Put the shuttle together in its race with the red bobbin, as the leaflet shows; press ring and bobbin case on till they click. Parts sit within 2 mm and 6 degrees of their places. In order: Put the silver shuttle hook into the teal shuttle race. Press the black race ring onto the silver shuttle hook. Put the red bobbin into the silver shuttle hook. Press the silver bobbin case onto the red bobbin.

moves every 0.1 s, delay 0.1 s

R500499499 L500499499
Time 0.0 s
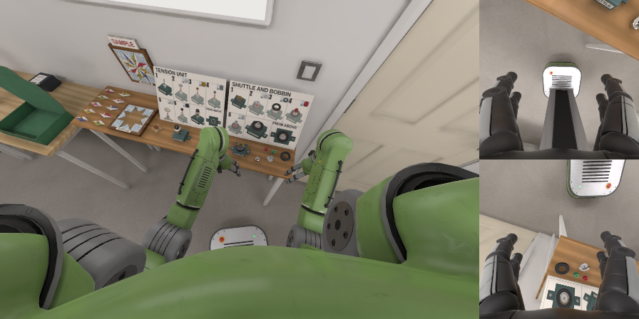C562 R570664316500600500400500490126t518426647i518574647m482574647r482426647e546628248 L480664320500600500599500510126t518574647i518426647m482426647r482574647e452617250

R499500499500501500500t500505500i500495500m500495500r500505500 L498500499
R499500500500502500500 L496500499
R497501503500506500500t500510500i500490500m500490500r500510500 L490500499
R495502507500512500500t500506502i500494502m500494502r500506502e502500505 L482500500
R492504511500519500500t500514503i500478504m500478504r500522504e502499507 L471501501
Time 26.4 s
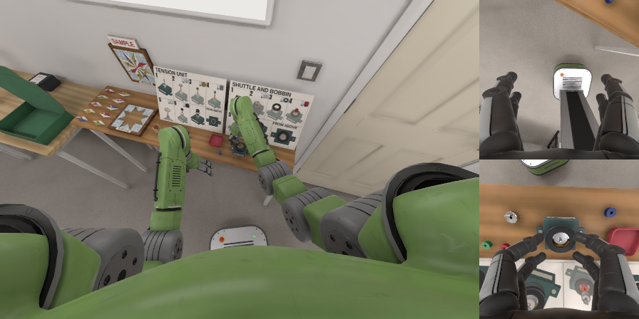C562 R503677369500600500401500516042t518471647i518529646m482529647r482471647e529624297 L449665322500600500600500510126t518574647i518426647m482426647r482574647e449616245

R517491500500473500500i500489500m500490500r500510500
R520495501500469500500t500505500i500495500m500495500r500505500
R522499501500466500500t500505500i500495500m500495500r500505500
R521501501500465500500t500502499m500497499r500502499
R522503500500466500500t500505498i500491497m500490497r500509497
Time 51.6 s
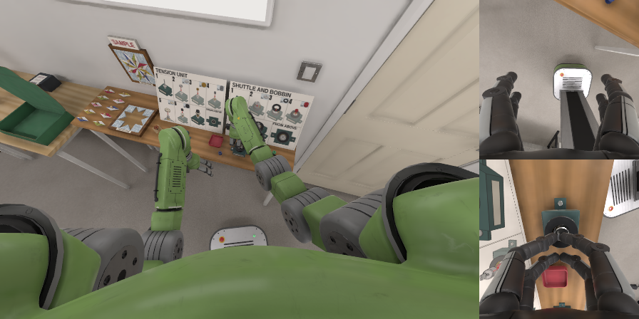C562 R497681372500600500473500404010t518487646i518512646m482511645r482489646e526619300 L449666321500600500600500510126t518574647i518426647m482426647r482574647e449617245

Rt500498501i500503501r500497501 L500500500
R501501500t500501500i500499500
hold
hold
Rt500504500i500496500m500497500r500502500
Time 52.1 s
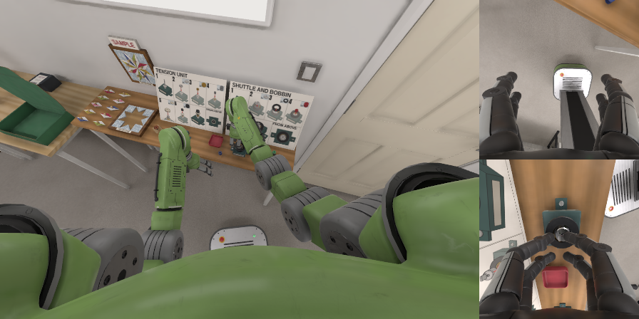C562 R497681372500600500473500404012t518486647i518514647m482514647r482486646e526619300 L448666322500600500600500510126t518574647i518426647m482426647r482574647e449617245

Rt500506500i500494500m500495500r500505500
Rt500506500i500494500m500495500
Rt500506500i500494500m500495500r500505500
Rt500505500i500494500m500495500r500505500
Rt500501499i500499499m500495500r500505500
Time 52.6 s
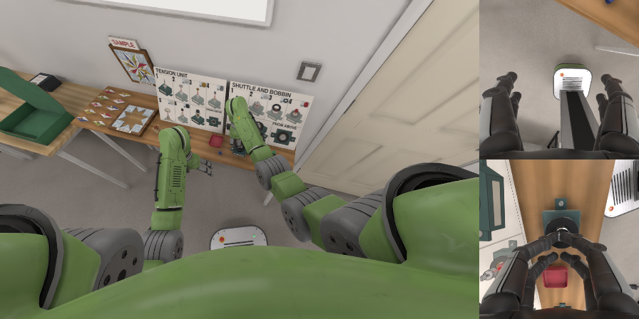C562 R497681372500600500473500404001t518493648i518509648m482507647r482492647e526619300 L448666322500600500600500510126t518574647i518426647m482426647r482574647e449617246

Rt500504498i500494497m500497499r500502499
Rt500508496i500489495m500493496r500507496
Rm500492496
hold
Rr500507497
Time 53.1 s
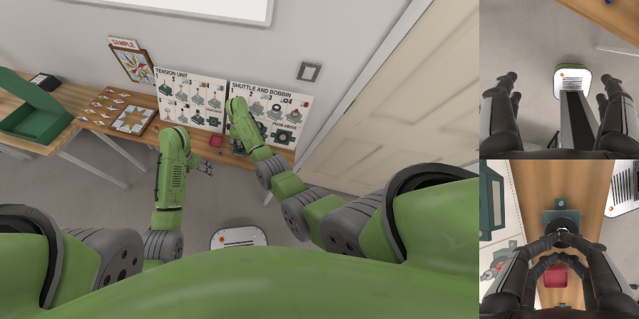C562 R497681372500600500473500404000t518493647i518509647m482505646r482493646e526619300 L448666322500600500600500510126t518574647i518426647m482426647r482574647e449617246

R500499499
R500498499
R501498499
R501497499
hold
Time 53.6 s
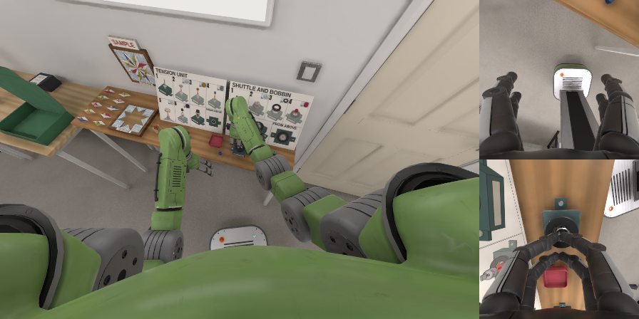C562 R497681371500600500473500404000t518493647i518508647m482505646r482493646e526619300 L448666322500600500600500510126t518574647i518426647m482426647r482574647e449617245

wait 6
R500499499
R500501499t500505498i500492497m500495498r500505498
Rt500502499i500497499m500498499r500502499
Rt500499500i500501500m500501500r500499500
Rt500499500i500502500m500501500r500499500
Rt500498500i500502500m500502500r500498500
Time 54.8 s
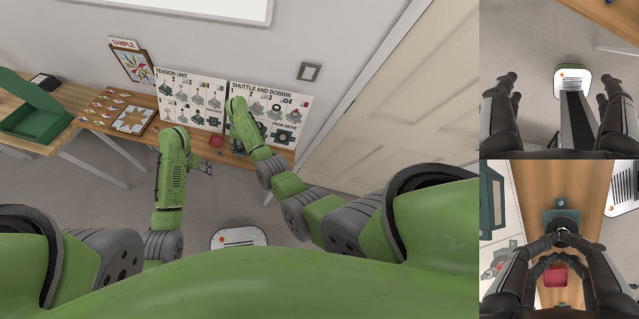C562 R497681372500600500473500404001t518492647i518509648m482507646r482492646e526619300 L448666322500600500600500510126t518574647i518426647m482426647r482574647e449617246

Rt500498500i500503500m500502500r500498500
Rt500494500i500506500m500506500r500494500
Rt500494499i500507499m500507500r500494500
Ri500505499
Ri500501499
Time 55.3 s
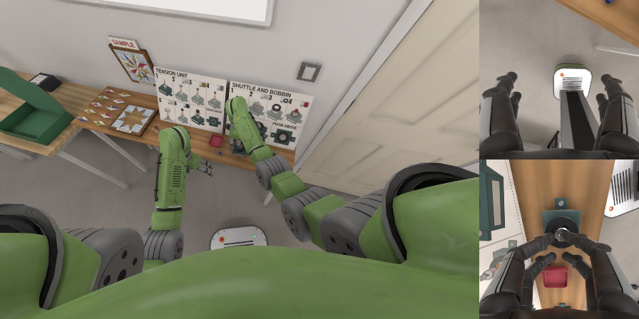C562 R497681372500600500473500404015t518485647i518516647m482513646r482486646e526619300 L448666322500600500600500510126t518574647i518426647m482426647r482574647e449617246

Ri500499500
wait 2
R501497499
R501494499
R501488498
R502482496
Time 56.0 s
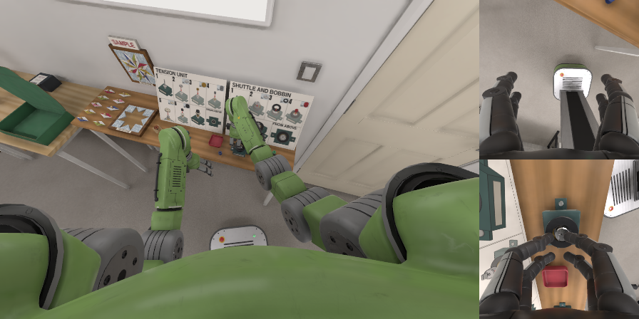C562 R497680372500600500472500404014t518485646i518515647m482515646r482485646e526619300 L448666322500600500600500510126t518574647i518426647m482426647r482574647e449617245

R506477491
R511474484
R516475476
R521480469
R525486462
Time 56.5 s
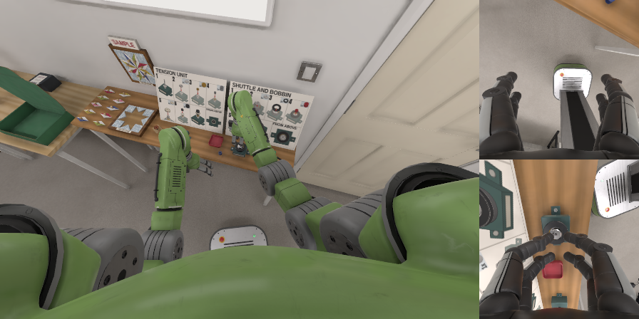C562 R502668364500600501472501404014t518485646i518515647m482515646r482485646e531620291 L448666322500600500600500510126t518574647i518426647m482426647r482574647e449617245

R528490459
R528493458
R528494458
R526495461
R523496465
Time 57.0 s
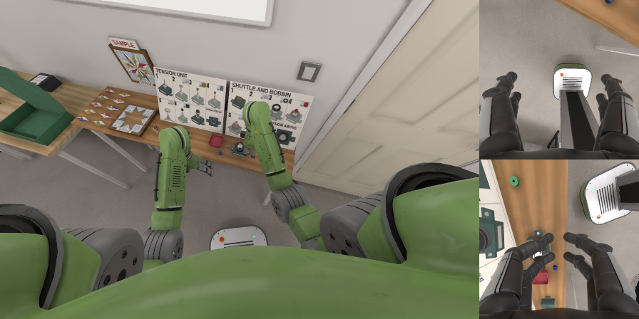C562 R516663343499600502472501404014t518485646i518515647m482515646r482485646e540623270 L448666322500600500600500510126t518574647i518426647m482426647r482574647e448617246

R518497472
R514498479
R509499487
R504500493
hold
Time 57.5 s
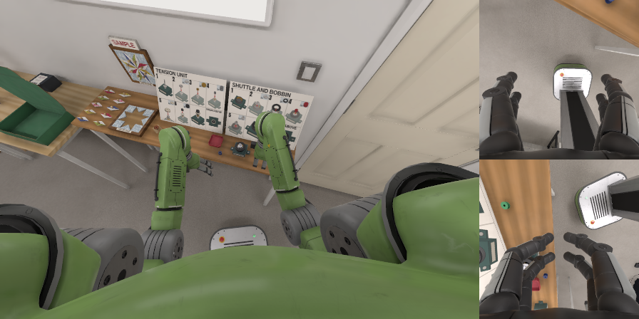C562 R523661332500600501473501404014t518485646i518515647m482515646r482485646e544623261 L448666322500600500600500510126t518574647i518426647m482426647r482574647e448617246

hold
R500499499
hold
hold
hold
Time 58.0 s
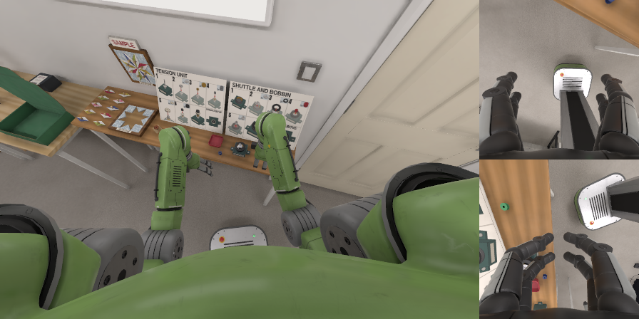C562 R524661332500600500473500404014t518485646i518515647m482515646r482485646e544623261 L448666322500600500600500510126t518574647i518426647m482426647r482574647e449617246

hold
hold
hold
hold
hold
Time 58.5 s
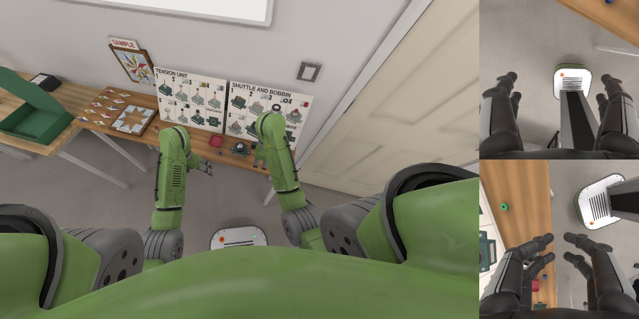C562 R524661332500600500473500404014t518485646i518515647m482515646r482485646e544623261 L448666322500600500600500510126t518574647i518426647m482426647r482574647e448617246

hold
hold
hold
hold
hold
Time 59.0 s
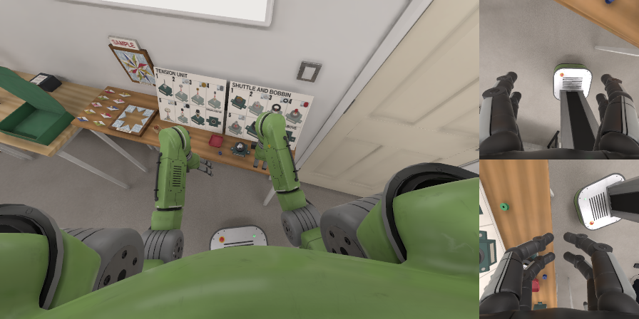C562 R524661332500600500473500404014t518485646i518515647m482515646r482485646e544623261 L448666322500600500600500510126t518574647i518426647m482426647r482574647e448617246

done
